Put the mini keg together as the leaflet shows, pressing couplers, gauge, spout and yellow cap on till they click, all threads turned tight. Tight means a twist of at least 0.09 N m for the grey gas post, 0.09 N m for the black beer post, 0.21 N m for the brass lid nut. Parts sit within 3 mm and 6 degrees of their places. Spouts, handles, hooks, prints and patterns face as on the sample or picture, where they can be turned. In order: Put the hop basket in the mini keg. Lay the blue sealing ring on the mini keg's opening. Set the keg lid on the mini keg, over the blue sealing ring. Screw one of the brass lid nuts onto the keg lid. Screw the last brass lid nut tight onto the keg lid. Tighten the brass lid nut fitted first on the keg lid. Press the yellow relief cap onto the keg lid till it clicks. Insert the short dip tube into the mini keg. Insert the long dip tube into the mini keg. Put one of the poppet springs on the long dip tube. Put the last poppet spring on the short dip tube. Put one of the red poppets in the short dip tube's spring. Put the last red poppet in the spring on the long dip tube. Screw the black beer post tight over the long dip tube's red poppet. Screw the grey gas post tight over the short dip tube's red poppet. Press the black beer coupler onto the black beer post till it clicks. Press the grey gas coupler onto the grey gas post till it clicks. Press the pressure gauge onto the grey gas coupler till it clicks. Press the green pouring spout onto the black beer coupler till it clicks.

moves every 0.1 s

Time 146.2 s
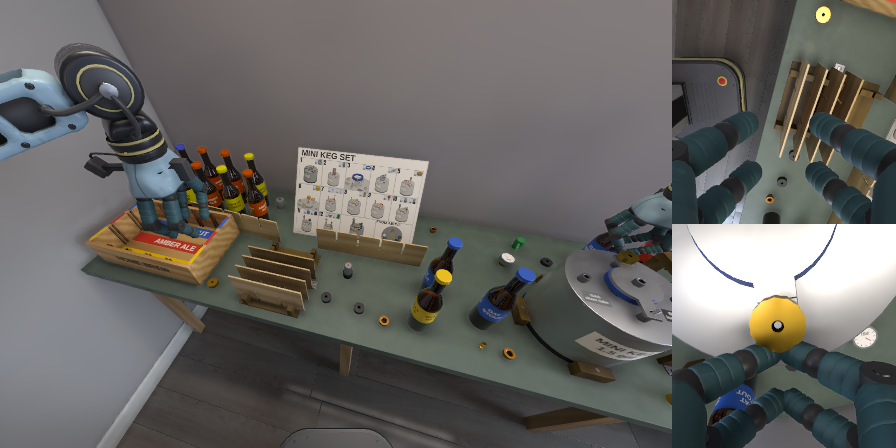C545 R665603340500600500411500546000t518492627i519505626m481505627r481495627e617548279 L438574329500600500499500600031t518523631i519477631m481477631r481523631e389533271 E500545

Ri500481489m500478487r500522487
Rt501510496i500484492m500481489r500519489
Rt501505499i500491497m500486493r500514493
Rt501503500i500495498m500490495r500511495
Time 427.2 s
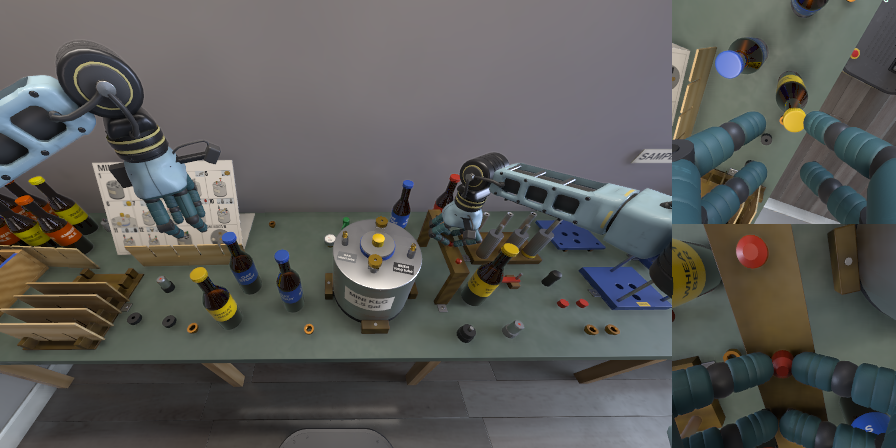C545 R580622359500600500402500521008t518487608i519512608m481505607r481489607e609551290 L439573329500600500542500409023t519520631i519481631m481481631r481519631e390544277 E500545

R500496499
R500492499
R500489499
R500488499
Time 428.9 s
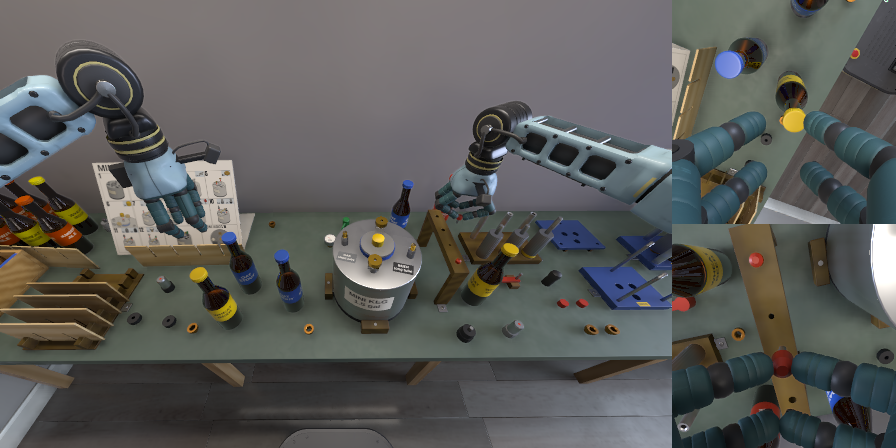C545 R577598359500600501402500520008t518487608i519511608m481505607r481490607e608541289 L439573329500600500542500409023t519520631i519481631m481481631r481519631e389544277 E500545

R446472496499496500500e475484515
R438485495499495501500
R435493495500495501500
R434498495500495501500
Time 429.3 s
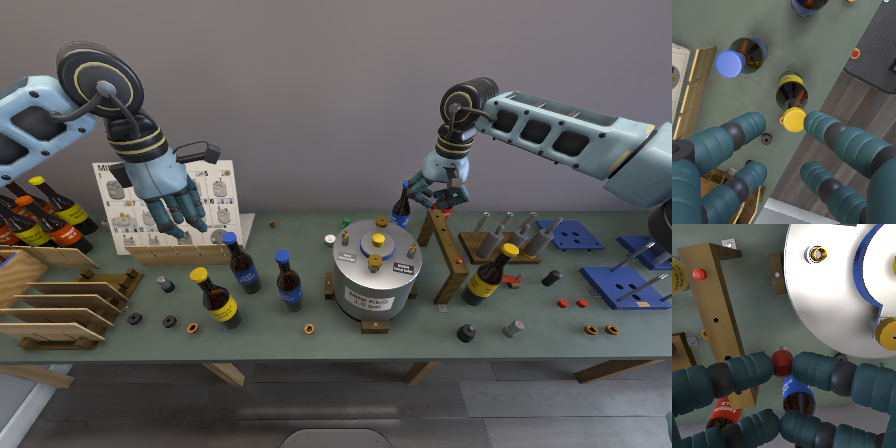C545 R556588358500600500401500514008t518487608i519511608m481505607r481490607e599537294 L439573329500600500542500409023t519520631i519481631m481481631r481519631e390544277 E500545

R434499495500495501500
R434500495500495501500
R435500495500495501500
R435500495500495501500
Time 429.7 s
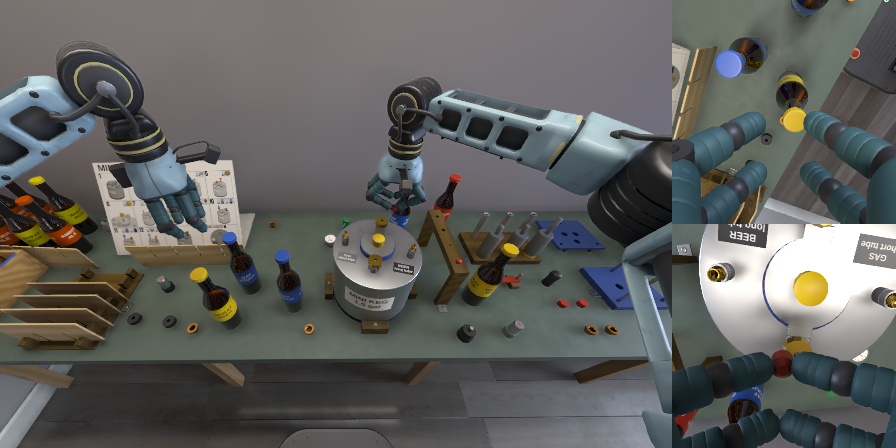C545 R533588356500600500400500508008t518487608i519511608m481505607r481490607e586536301 L439573329500600500542500409023t519520631i519481631m481481631r481519631e390544276 E500545

R437503495501495501500
R446512495501495501500
R457523496
R474529497500498501500
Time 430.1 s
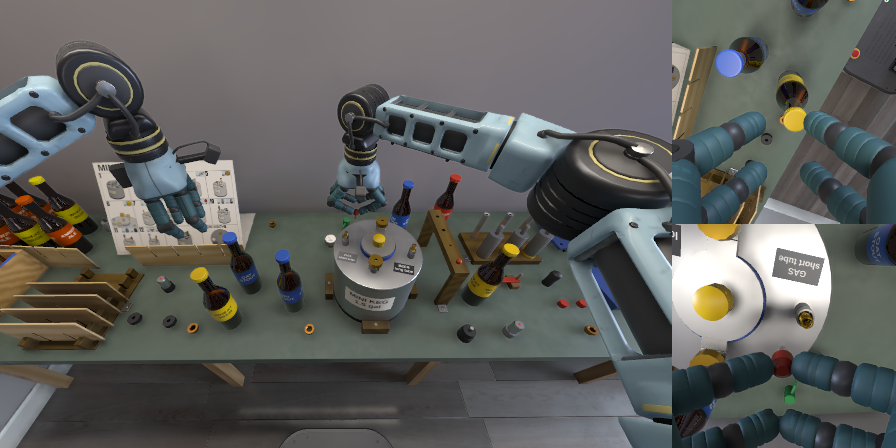C545 R514592355500600500400500503008t518487608i519511608m481505607r481490607e572538304 L439573329500600500542500409023t519520631i519481631m481481631r481519631e390544277 E500545

R488528498
R497519498
hold
hold
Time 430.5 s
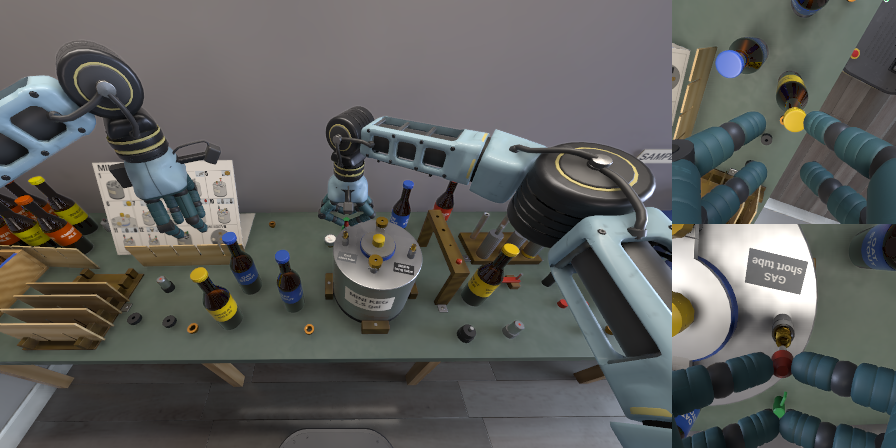C545 R510599355499600500400499502008t518487608i519511608m481505607r481490607e569541305 L439573329500600500542500409023t519520631i519481631m481481631r481519631e390544276 E500545

hold
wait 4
R502499499
hold
hold
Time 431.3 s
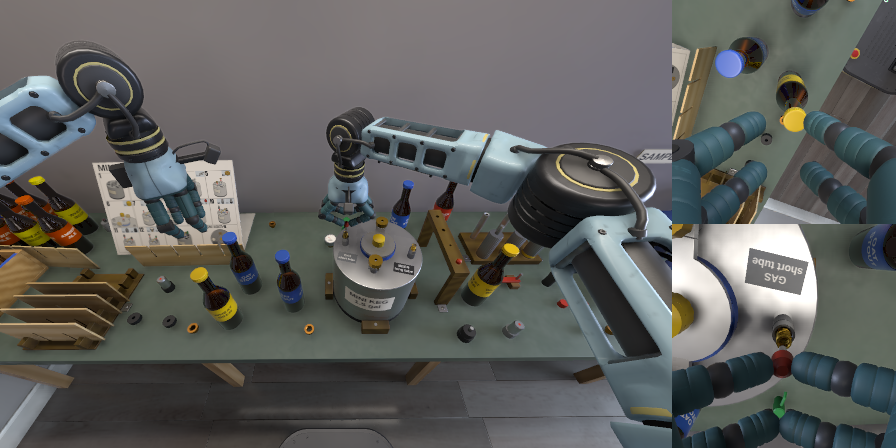C545 R511599355499600500400499502008t518487608i519511608m481505607r481490607e570541305 L439573329500600500542500409023t519520631i519481631m481481631r481519631e390544276 E500545

hold
R501504499
R500508499501500500500
R500510499
R500510499
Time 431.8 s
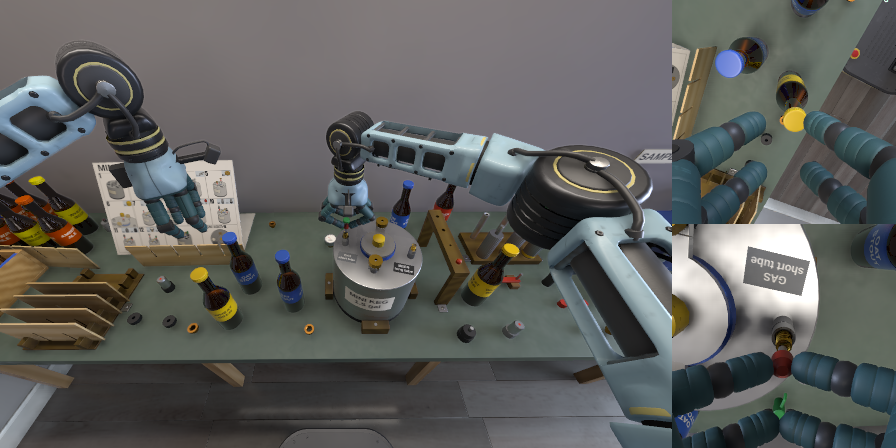C545 R510602355499600500400499502008t518487608i519511608m481505607r481490607e570542306 L439573329500600500542500409023t519520631i519481631m481481631r481519631e390544276 E500545

R501510499
R501510499
R501507498
R501504498
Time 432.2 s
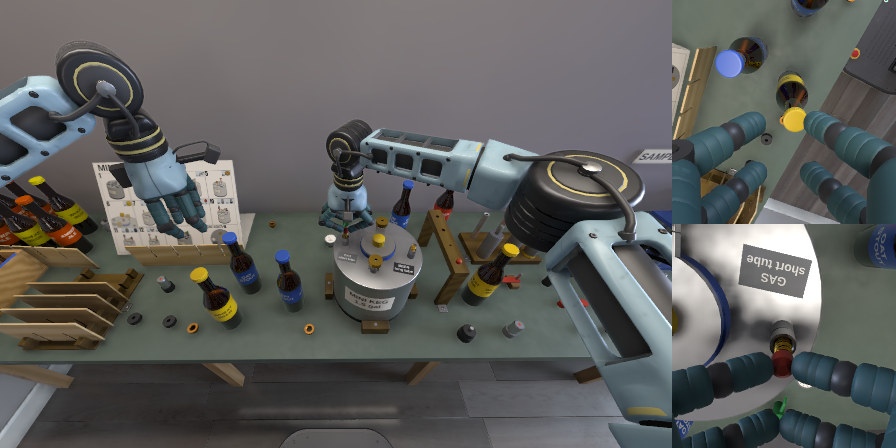C545 R510605355499600500400499502008t518487608i519511608m481505607r481490607e570544306 L439573329500600500542500409023t519520631i519481631m481481631r481519631e390544276 E500545

hold
hold
hold
Rt500502500
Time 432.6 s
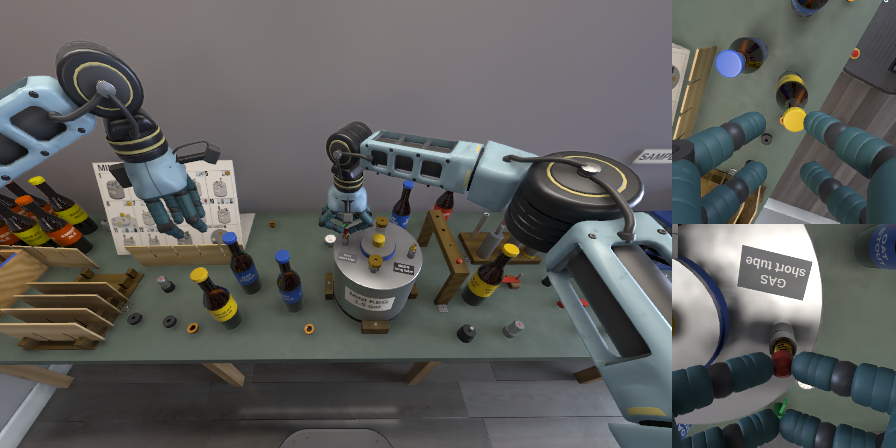C545 R510605355499600500400499502008t518487608i519511608m481505607r481490607e570544306 L439573329500600500542500409023t519520631i519481631m481481631r481519631e390544276 E500545

Rt500501500i500499499
Rt500499500i500501500m500501500r500499500
Rt500497499i500503500m500503500r500497500
Rt500496499i500504500m500504500r500496500
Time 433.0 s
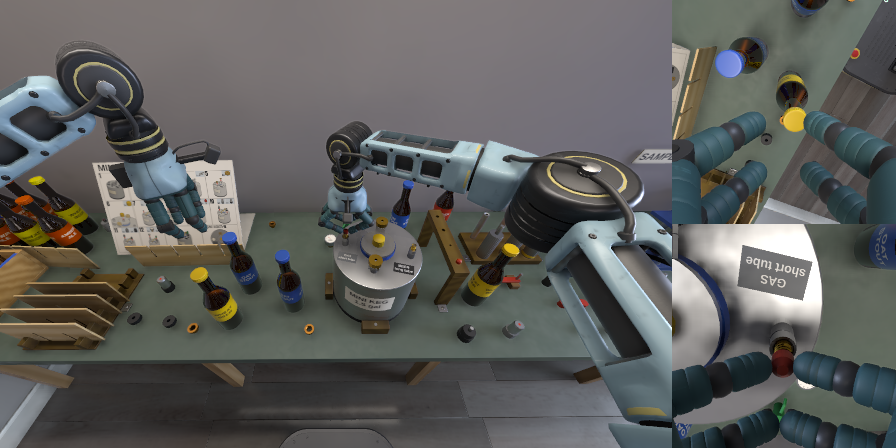C545 R510605355499600500400499502011t518486608i519513609m481506607r481489607e570544306 L439573329500600500542500409023t519520631i519481631m481481631r481519631e390544276 E500545

Ri500503500
Rt500500501m500508501r500497501
Rm500507502
Rt500500501m500506502r500498502
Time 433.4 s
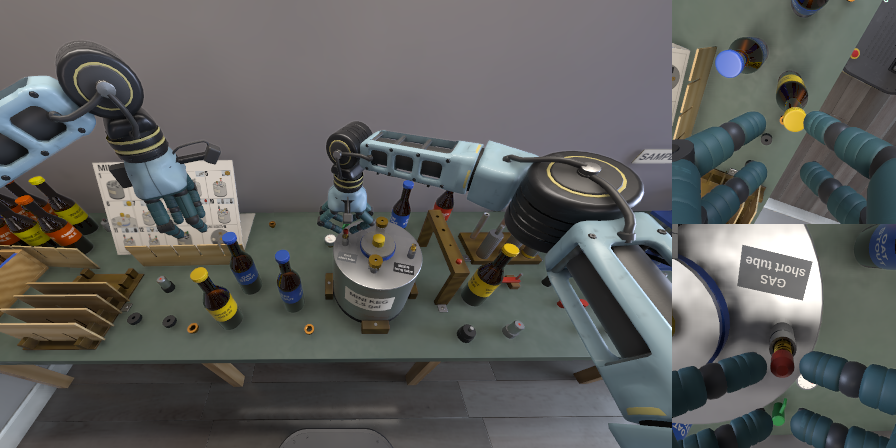C545 R510605355499600500400499502016t518484608i519516609m481511607r481486607e570544306 L439573329500600500542500409023t519520631i519481631m481481631r481519631e390544276 E500545

hold
Rm500502501
hold
Rr500499500
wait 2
R502488499
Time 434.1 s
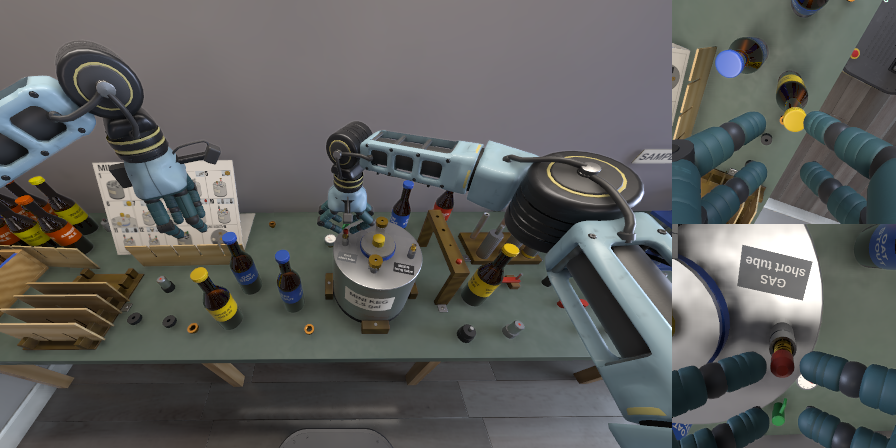C545 R510605355499600500400499502016t518484609i519516609m481516609r481484609e570544306 L439573329500600500542500409023t519520631i519481631m481481631r481519631e390544276 E500545

R505478499500498500500
R519472496500491500500
R535475492500483500500
R550483489500476500500
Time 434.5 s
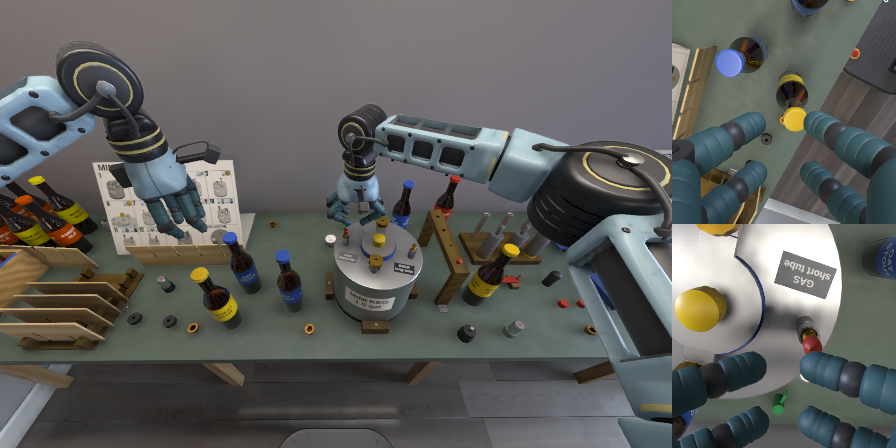C545 R517597354499600501401499490016t518484609i519516609m481516609r481483609e575540305 L439573329501600500542500409023t519520631i519481631m481481631r481519631e390544276 E500545

R560491488500471499500
R564497487500469499500
R566499487499468499500e551501478
R566500487499468499500e548501475
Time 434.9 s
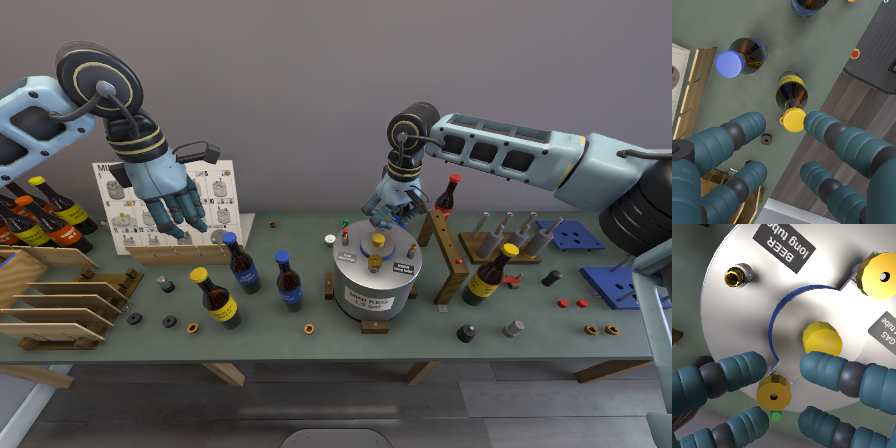C545 R538596350499600501411499455016t518484609i519516609m481516609r481483609e593540299 L439573329501600500542500409023t519520631i519481631m481481631r481519631e390544276 E500545

R566500486499468499500
R565501486500468499500
R565503486500468499500
R562511487500469499500
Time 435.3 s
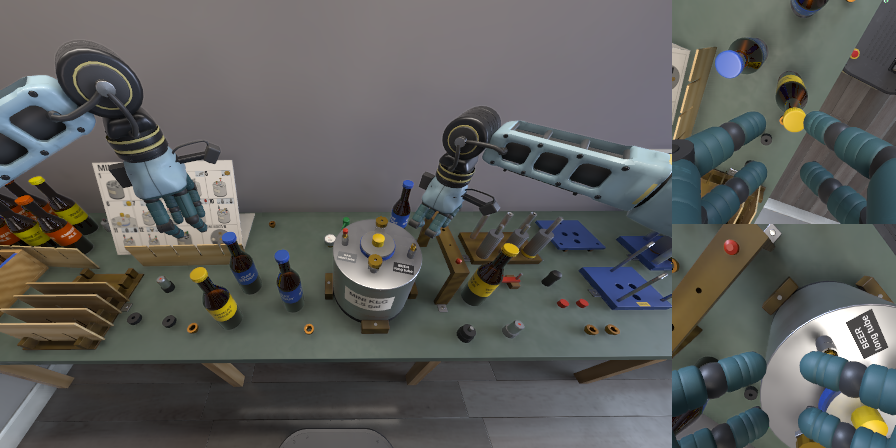C545 R560596346499600501433500426016t518484609i519516609m481516609r481483609e609541288 L439573329500600500542500409023t519520631i519481631m481481631r481519631e389544277 E500545

R556522489499472499500
R543535491499479499500
R530543493500485499500
R517542495
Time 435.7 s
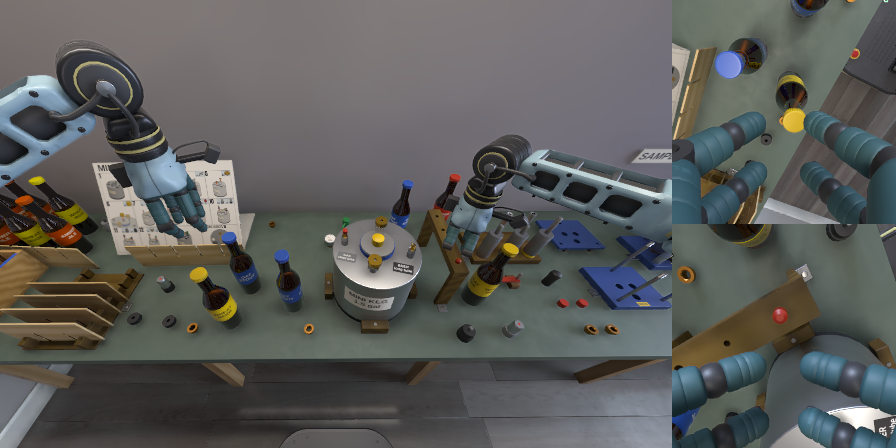C545 R574608343500600500453500412016t518484609i519516609m481516609r481483609e617546280 L439573329500600500542500409023t519520631i519481631m481481631r481519631e389544277 E500545

R508534497
R503520498500499500500
R500509499
hold
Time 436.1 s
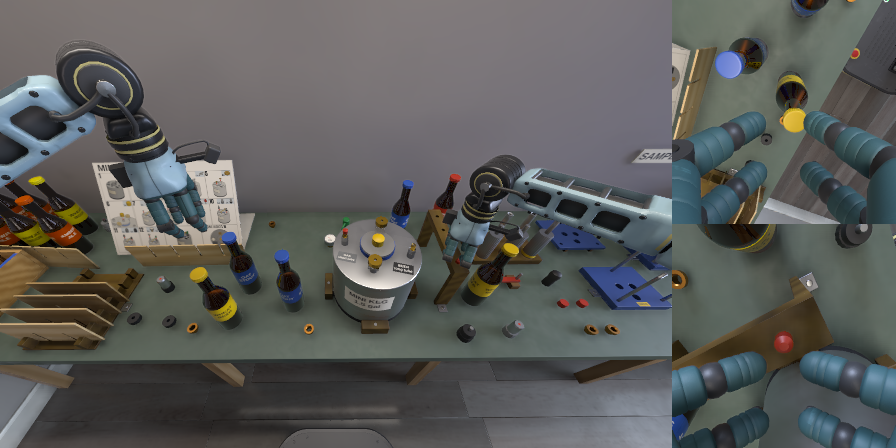C545 R575615343500600500455500411016t518484609i519516609m481516609r481483609e618549280 L439573329500600500542500409023t519520631i519481631m481481631r481519631e389544277 E500545

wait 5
R499499499
hold
hold
hold
R500507499
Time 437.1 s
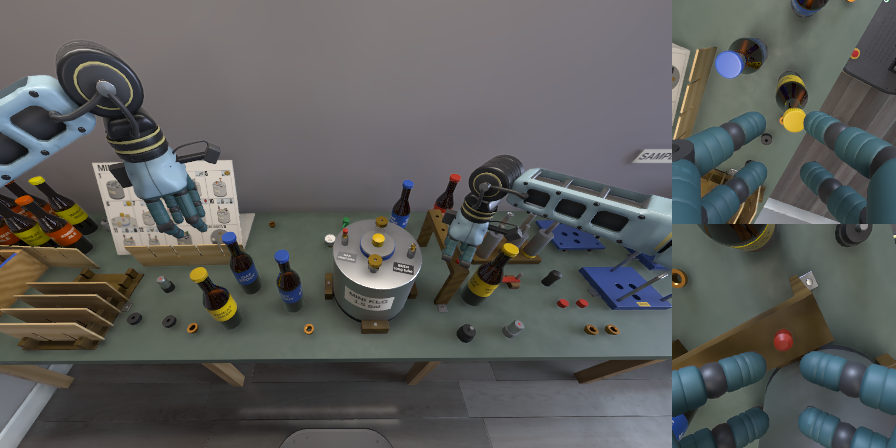C545 R575615343500600500455500411016t518484609i519516609m481516609r481483609e618549280 L439573329500600500542500409023t519520631i519481631m481481631r481519631e389544277 E500545

R501514498500500499500
R501518498
R500516498e498500502
R500510499e497500504
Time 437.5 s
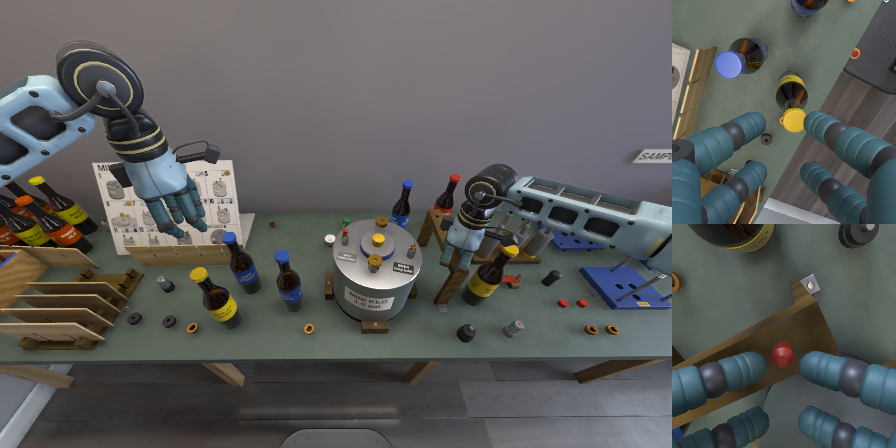C545 R575620343500600500455500411016t518484609i519516609m481516609r481483609e617551280 L439573329500600500542500409023t519520631i519481631m481481631r481519631e389544277 E500545

hold
hold
hold
R500501498
R500503498t500505500i500495500m500495500r500505500
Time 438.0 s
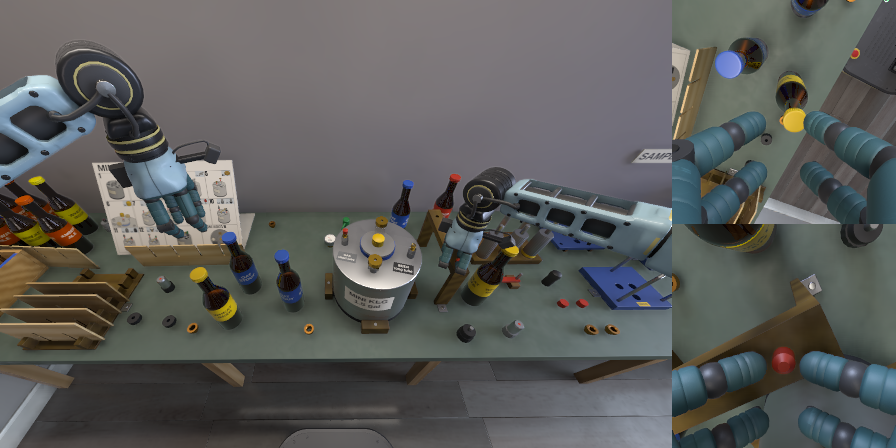C545 R575621343501600500455500411016t518484609i519516609m481516609r481483609e617550281 L439573329500600500542500409023t519520631i519481631m481481631r481519631e389544277 E500545

hold
Rt500505500m500495500r500505500
Rt500499500i500501500m500495500r500505500
Ri500501500m500495500r500505500
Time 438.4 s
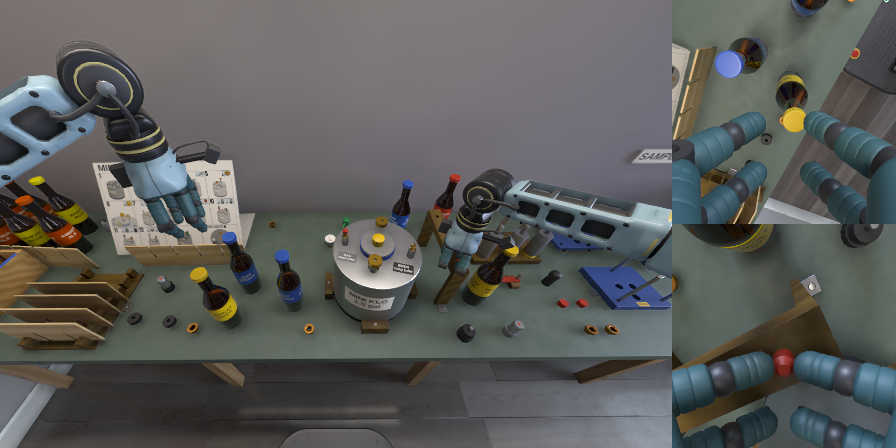C545 R575622343501600500455500411009t518488609i519513609m481511609r481488609e617551281 L439573329500600500542500409023t519520631i519481631m481481631r481519631e390544277 E500545

Rm500495500r500505500
R500501499501500501500m500495500r500505500
Rt500501500i500499500m500499499r500501499
Rt500502499i500496498m500498497r500502497
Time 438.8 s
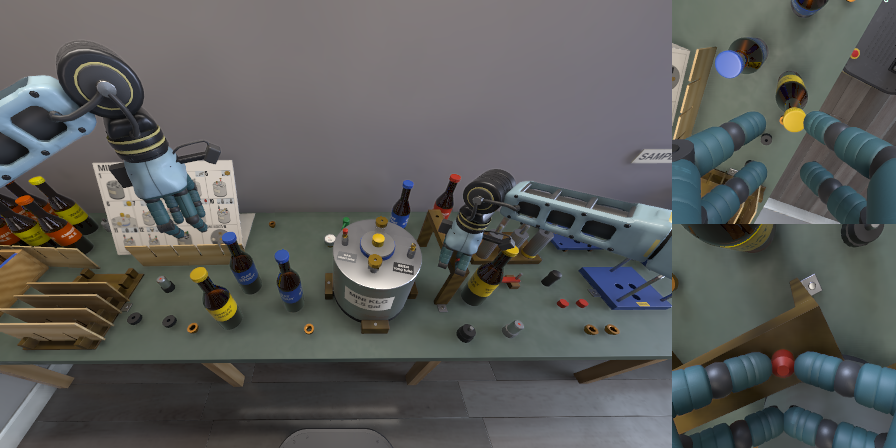C545 R575622343500600501455500411010t518487608i519513608m481506610r481493609e618551281 L439573329500600500542500409023t519520631i519481631m481481631r481519631e390544277 E500545

R500500499500500500500
Rt500503499m500497497
R500497499i500497499r500502498
R500493499m500498499
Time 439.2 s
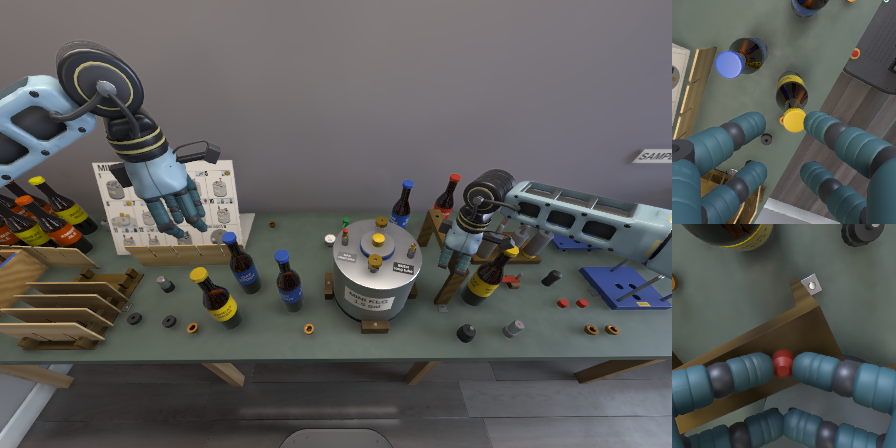C545 R575622343500600500455500411008t518488608i519512608m481506608r481493608e618551280 L439573329500600500542500409023t519520631i519481631m481481631r481519631e389544277 E500545

R500489499
R500488499
R500487499
R500487499
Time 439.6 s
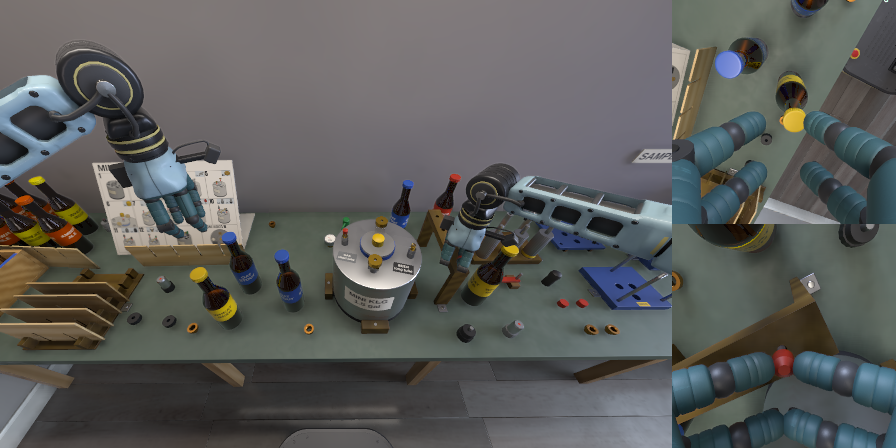C545 R575618343500600501455500411008t518488608i519512609m481506608r481493607e618550280 L439573329500600500542500409023t519520631i519481631m481481631r481519631e389544277 E500545

hold
R500495499
hold
hold
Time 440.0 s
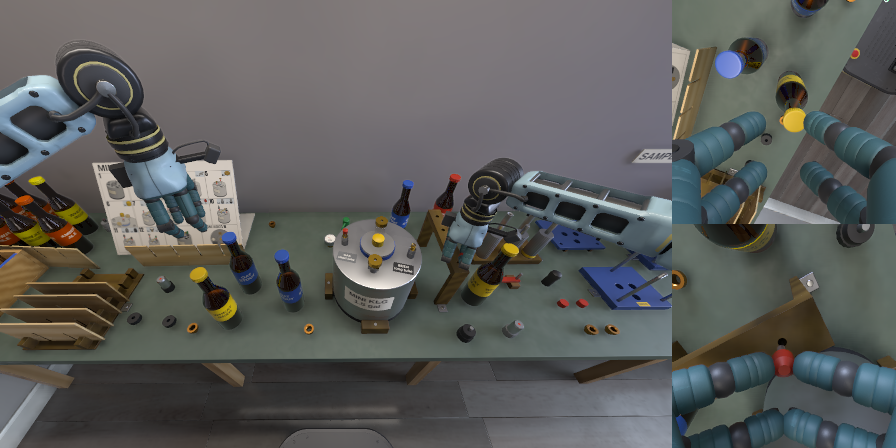C545 R575616343500600500455500411008t518488608i519512609m481506608r481493607e618549280 L439573329500600500542500409023t519520631i519481631m481481631r481519631e389544277 E500545

hold
R499489499500501500500
R497477499500504500500
R489466500499513500500
R480461501498524501500
